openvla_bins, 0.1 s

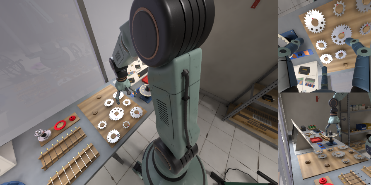R -99 22 661, 1 67 75, -100 0 1, 122, tips 0 -69 146, 60 34 147, -60 34 147. Base. Camera 673, 0 -67 -74

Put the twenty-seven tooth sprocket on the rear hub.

117 142 132 127 132 132 220 128 128 128 128 128 128 128 128 128 128 128 128
